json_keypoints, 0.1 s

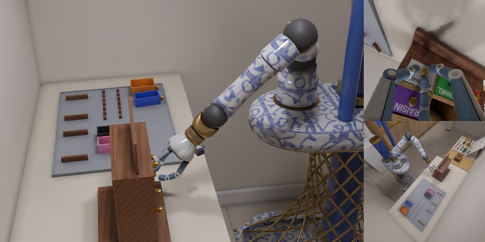R 572 285 899, 70 1 -71, 0 100 0, 23, tips 0 -20 146, 17 10 147, -16 10 146. Base. Camera 634 1663 1871, -9 -86 -50, -99 12 -3
{"arm": {"points": [487.3, 284.8, 984.3, 571.7, 264.1, 898.9, 571.5, 306.6, 899.0], "thumb": [0.0, -20.0, 146.5], "index": [16.7, 9.5, 146.7], "middle": [-16.0, 9.5, 146.1]}, "base": [0.0, 0.0, 0.000]}

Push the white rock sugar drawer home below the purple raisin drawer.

{"arm": {"points": [482.7, 284.5, 984.0, 567.2, 263.5, 898.6, 567.0, 306.9, 898.8], "thumb": [0.0, -20.8, 146.8], "index": [16.4, 9.8, 146.4], "middle": [-17.7, 10.0, 147.1]}, "base": [-0.1, 0.1, 0.000]}
